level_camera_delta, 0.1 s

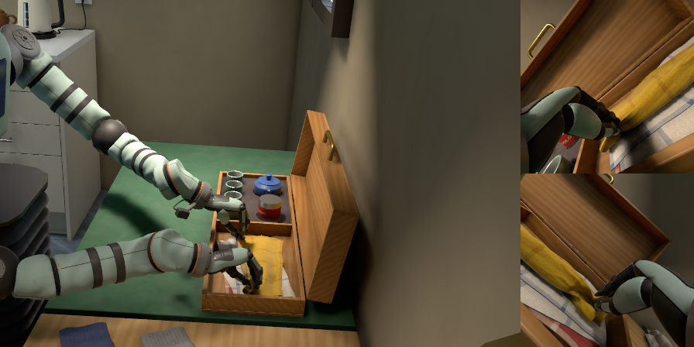R 36 657 975, 55 82 16, 81 -57 13, 0, tips 13 31 106, 19 42 105, 2 41 106. L 5 658 1163, 38 93 -2, -91 37 -16, 0, tips 14 -33 106, 20 -42 105, 4 -40 106. Base. Camera 1483, 3 40 92, 100 -8 0

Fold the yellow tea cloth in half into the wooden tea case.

R500500500t501519493i498489495m501494497 L500500500t500483494i497509496m500505497 B500500500
